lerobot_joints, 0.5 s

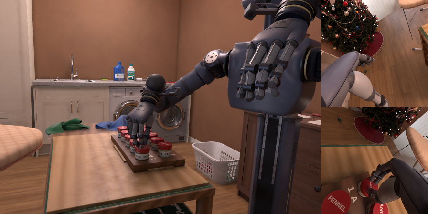R joints 32 43 -34 119 42 -80 24, 508 -178 92, 1 0 -100, 92 39 1, 15, tips 15 31 124, 23 62 125, 6 62 125, -10 40 66, -21 39 59. L joints 87 53 -62 112 66 -93 53, 541 226 303, 0 0 -100, -100 0 0, 96, tips 15 12 123, 21 -106 124, 4 -106 125, -13 -107 122, -28 -104 102. Torso joints 633. Base. Camera 956 429 334, -64 -75 -16, -76 65 4
{"right_j1.pos": 31.9, "right_j2.pos": 42.6, "right_j3.pos": -34.1, "right_j4.pos": 119.0, "right_j5.pos": 41.9, "right_j6.pos": -79.5, "right_j7.pos": 24.0, "right_grip.pos": 16, "right_thumb_x.pos": 15.1, "right_thumb_y.pos": 31.4, "right_thumb_z.pos": 124.2, "right_index_x.pos": 23.3, "right_index_y.pos": 61.6, "right_index_z.pos": 124.8, "right_middle_x.pos": 6.0, "right_middle_y.pos": 61.8, "right_middle_z.pos": 124.7, "right_ring_x.pos": -9.6, "right_ring_y.pos": 40.4, "right_ring_z.pos": 66.0, "right_little_x.pos": -21.2, "right_little_y.pos": 38.8, "right_little_z.pos": 59.3, "left_j1.pos": 86.6, "left_j2.pos": 52.7, "left_j3.pos": -62.5, "left_j4.pos": 112.1, "left_j5.pos": 66.2, "left_j6.pos": -92.9, "left_j7.pos": 53.0, "left_grip.pos": 100, "left_thumb_x.pos": 15.1, "left_thumb_y.pos": 12.0, "left_thumb_z.pos": 123.1, "left_index_x.pos": 21.1, "left_index_y.pos": -105.7, "left_index_z.pos": 124.2, "left_middle_x.pos": 4.0, "left_middle_y.pos": -106.2, "left_middle_z.pos": 125.3, "left_ring_x.pos": -12.5, "left_ring_y.pos": -106.9, "left_ring_z.pos": 121.6, "left_little_x.pos": -28.1, "left_little_y.pos": -104.4, "left_little_z.pos": 102.2, "t1.pos": 632.6, "forward.pos": 0.0, "left.pos": 0.0, "turn_left.pos": 0.0}

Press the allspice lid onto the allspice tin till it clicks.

{"right_j1.pos": 30.2, "right_j2.pos": 44.1, "right_j3.pos": -33.7, "right_j4.pos": 129.4, "right_j5.pos": 41.6, "right_j6.pos": -86.0, "right_j7.pos": 30.4, "right_grip.pos": 17, "right_thumb_x.pos": 15.4, "right_thumb_y.pos": 31.7, "right_thumb_z.pos": 124.4, "right_index_x.pos": 23.5, "right_index_y.pos": 61.9, "right_index_z.pos": 125.0, "right_middle_x.pos": 7.0, "right_middle_y.pos": 62.8, "right_middle_z.pos": 125.7, "right_ring_x.pos": -9.6, "right_ring_y.pos": 40.5, "right_ring_z.pos": 66.4, "right_little_x.pos": -20.7, "right_little_y.pos": 38.9, "right_little_z.pos": 59.3, "left_j1.pos": 86.7, "left_j2.pos": 52.6, "left_j3.pos": -62.4, "left_j4.pos": 112.0, "left_j5.pos": 66.3, "left_j6.pos": -93.1, "left_j7.pos": 53.0, "left_grip.pos": 100, "left_thumb_x.pos": 15.1, "left_thumb_y.pos": 12.0, "left_thumb_z.pos": 123.1, "left_index_x.pos": 21.1, "left_index_y.pos": -105.7, "left_index_z.pos": 124.2, "left_middle_x.pos": 4.0, "left_middle_y.pos": -106.2, "left_middle_z.pos": 125.3, "left_ring_x.pos": -12.5, "left_ring_y.pos": -106.9, "left_ring_z.pos": 121.6, "left_little_x.pos": -28.1, "left_little_y.pos": -104.4, "left_little_z.pos": 102.2, "t1.pos": 631.6, "forward.pos": 0.0, "left.pos": 0.0, "turn_left.pos": 0.0}
